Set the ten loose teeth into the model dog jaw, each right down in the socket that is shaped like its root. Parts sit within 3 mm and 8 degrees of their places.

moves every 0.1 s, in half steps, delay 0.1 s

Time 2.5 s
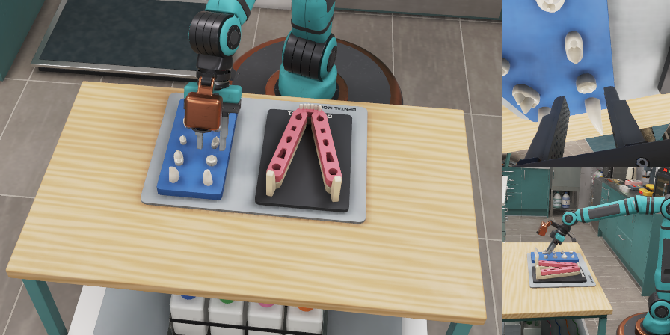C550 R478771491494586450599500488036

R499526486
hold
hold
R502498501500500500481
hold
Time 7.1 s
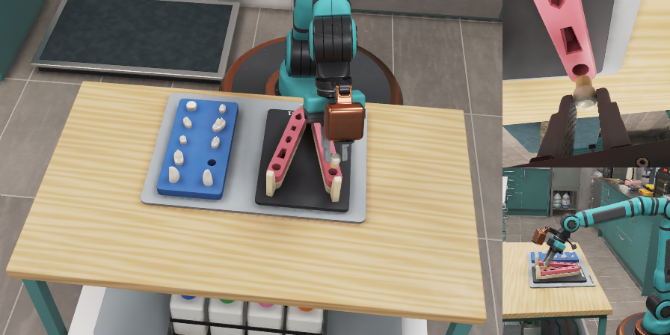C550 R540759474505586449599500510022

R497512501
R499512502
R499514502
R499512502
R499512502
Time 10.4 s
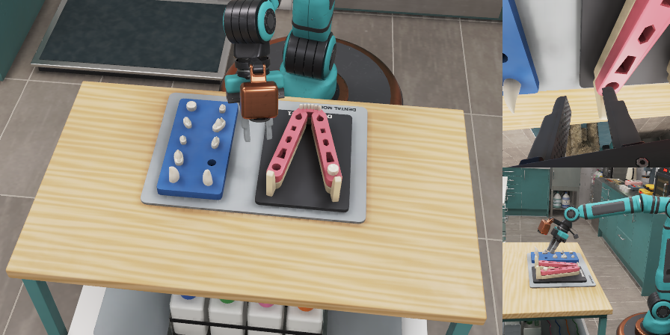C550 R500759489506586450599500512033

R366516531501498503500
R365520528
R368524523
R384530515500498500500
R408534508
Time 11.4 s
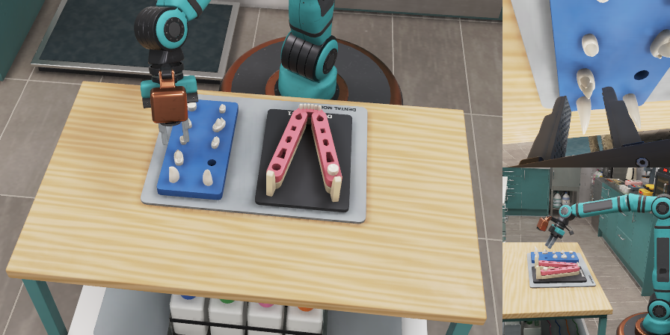C550 R460768495508586450599500514033

hold
hold
R503496499
R504496500
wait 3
R503518490
R506536481
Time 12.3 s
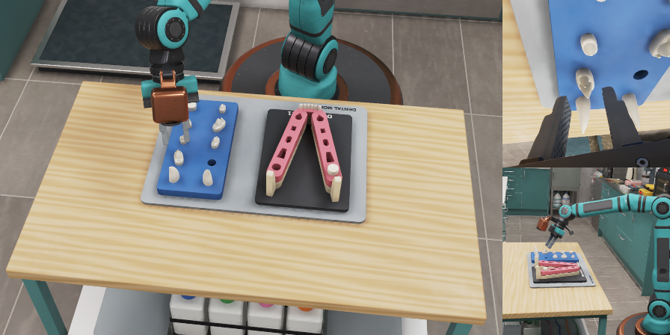C550 R460768495507586450599500514033

R507546474
R506542476
R505526487
hold
hold
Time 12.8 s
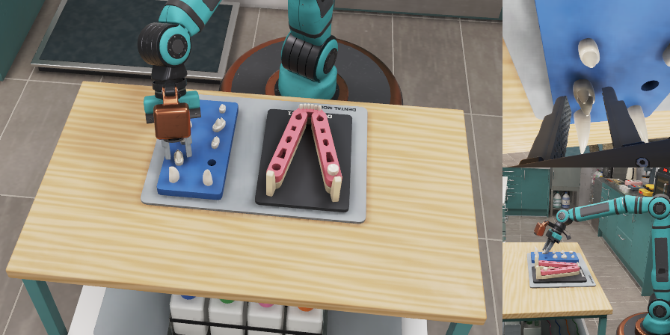C550 R461775491507586450599500514033

R502498501500502500481
hold
hold
hold
hold
hold
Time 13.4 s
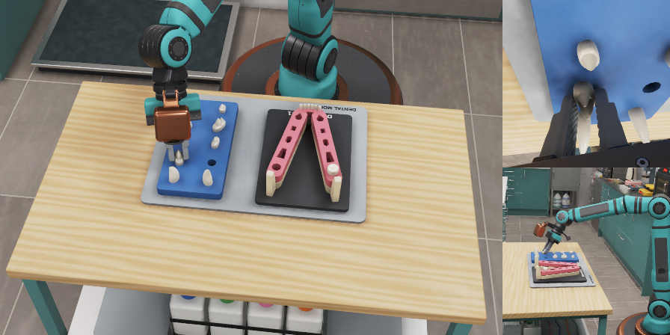C550 R461776491507586450599500513019

R502468501
R506440501
R533424498
R566430496
R599446491
R618460490
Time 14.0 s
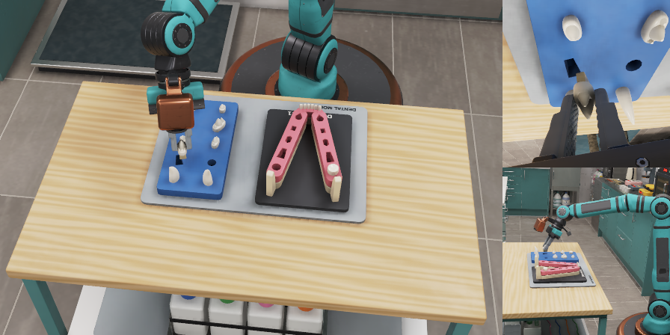C550 R465766490507586450599500513019

R628470489500502500500
R630474488
R632478489
R632480489
R632486489500502500500
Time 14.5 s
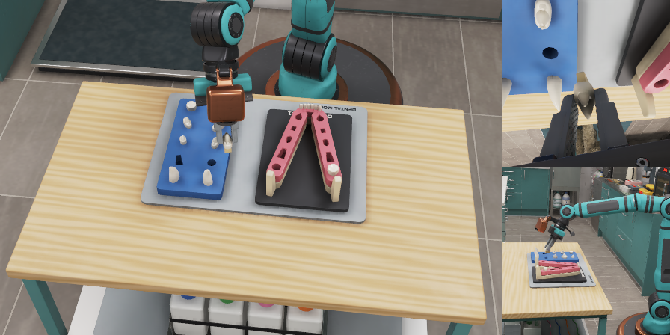C550 R490760488506587450599500512019

R632486489
R632490489
R634492490498502499500
R634496490
R629500490
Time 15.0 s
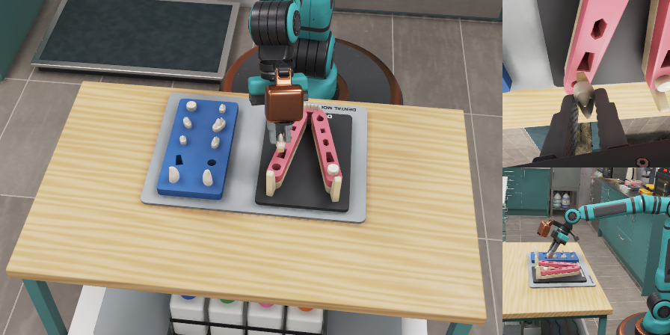C550 R516758485505587450599501511019

R612510492
R591518493
R557516497
hold
R511502501
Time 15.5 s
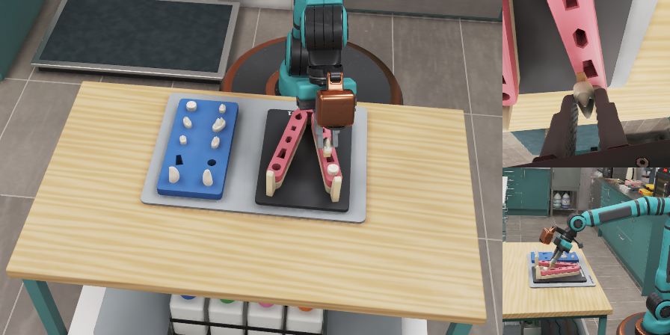C550 R538760483505586450599501510019

hold
hold
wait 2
R498498503
R496498503
hold
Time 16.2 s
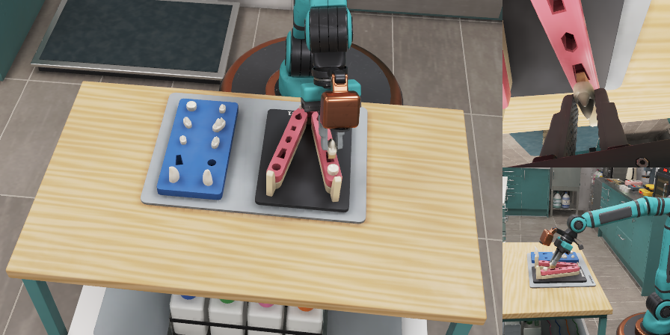C550 R539761483505586450599500510019

R496496503
hold
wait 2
R501500503
R501502503500502500500
R501508503
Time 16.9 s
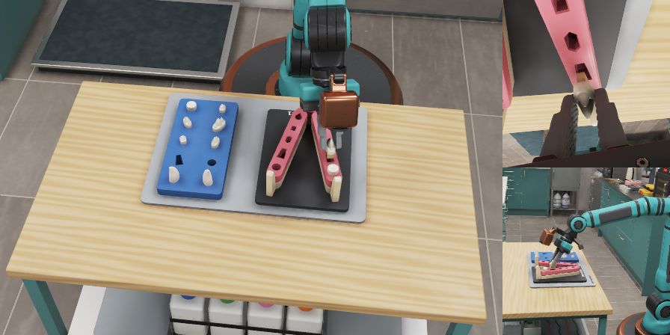C550 R539761484505586450599500510019

R501510503
R499512502
R499512502
R499512502
R499512502
